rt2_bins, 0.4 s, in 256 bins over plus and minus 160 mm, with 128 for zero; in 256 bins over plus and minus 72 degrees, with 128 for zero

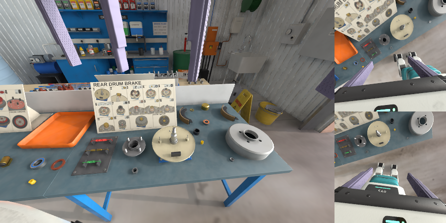R 305 -26 505, 0 0 -100, 0 -100 0, 128. L 353 266 486, 0 0 -100, 0 -100 0, 128. Base. Head 19 37. Camera 154 29 549, 75 26 -60, 33 -94 0

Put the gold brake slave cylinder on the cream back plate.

0 128 128 128 128 128 128 0 128 128 128 128 128 128 0 149 127 122 128 128
